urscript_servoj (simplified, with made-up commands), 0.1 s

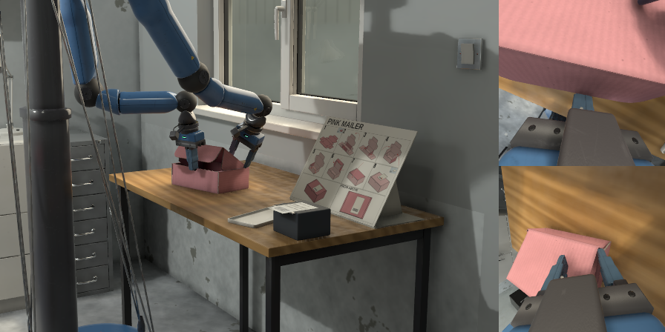R joints -12 29 47 30 -76 -23, 561 -5 864, -7 49 -87, 44 -77 -46, 59. L joints -35 -1 92 -7 -86 50, 394 27 852, 14 4 -99, 26 -96 0, 0. Torso joints 803. Base. Camera -855 -2113 1312, 56 81 -18, 82 -57 0
right: servoj([-0.2014, 0.5099, 0.8218, 0.5300, -1.3344, -0.3974])
right: rq_move(95)
left: servoj([-0.6076, -0.0216, 1.6097, -0.1165, -1.4975, 0.8763])
left: rq_move(255)
set_torso([0.803])
set_base([0.000, 0.000, 0.0000])

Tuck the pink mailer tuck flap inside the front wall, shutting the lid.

right: servoj([-0.2043, 0.5102, 0.7873, 0.5275, -1.3072, -0.4086])
right: rq_move(93)
left: servoj([-0.5721, 0.0157, 1.5844, -0.1081, -1.5107, 0.8380])
set_base([0.000, 0.000, -0.0002])
